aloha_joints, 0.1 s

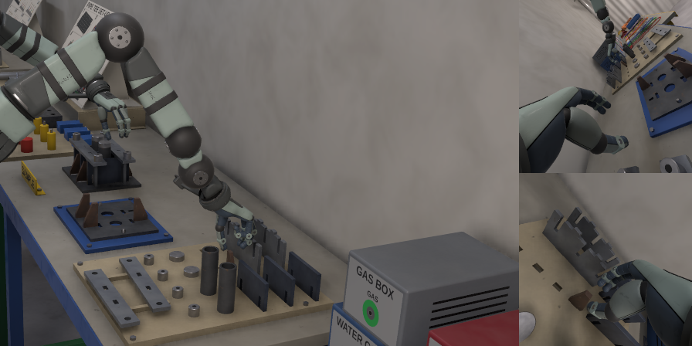R joints 132 11 -25 107 -20 12 -11, 529 -369 942, 1 0 -100, 99 -14 1, 27, tips 13 19 105, 20 59 105, 6 59 105, -8 34 55. L joints 123 41 19 83 -28 -46 -80, 545 194 1020, 7 -34 -94, -19 92 -34, 50, tips 13 -8 104, 20 -70 105, 5 -71 106, -8 -34 55. Torso joints 762. Base. Camera -395 -1638 1645, 58 75 -33, 80 -59 7
[2.151, 0.708, 0.329, 1.457, -0.483, -0.811, -1.404, 0.62, 0.013, -0.008, 0.104, 0.020, -0.070, 0.105, 0.005, -0.071, 0.106, -0.008, -0.034, 0.055, 2.310, 0.198, -0.437, 1.864, -0.344, 0.206, -0.187, 0.34, 0.013, 0.019, 0.105, 0.020, 0.059, 0.105, 0.006, 0.059, 0.105, -0.008, 0.034, 0.055, 0.762, 0.000, 0.000, 0.000]

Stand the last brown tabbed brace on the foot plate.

[2.149, 0.708, 0.330, 1.455, -0.483, -0.812, -1.404, 0.62, 0.013, -0.008, 0.104, 0.020, -0.071, 0.105, 0.005, -0.071, 0.106, -0.008, -0.034, 0.055, 2.301, 0.199, -0.433, 1.862, -0.343, 0.213, -0.188, 0.28, 0.013, 0.024, 0.105, 0.020, 0.055, 0.105, 0.006, 0.057, 0.105, -0.008, 0.034, 0.055, 0.762, 0.000, 0.000, 0.000]
